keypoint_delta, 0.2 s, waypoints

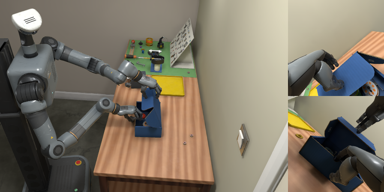R -22 1040 1140, 43 90 3, 90 -43 11, 31, tips 17 23 123, 26 71 125, 6 70 125, -13 40 67. L 67 877 1154, 18 98 8, -98 18 5, 45, tips 17 -14 124, 26 -75 125, 6 -75 125, -13 -40 67. Base. Camera 1893, 2 61 80, 100 -3 0

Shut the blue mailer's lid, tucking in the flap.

R503517498491503504500501504t500499500i501501500m500500500r500497501 L514508501489499500499501499t500502500i500501500m500500499r500500500 B500500500
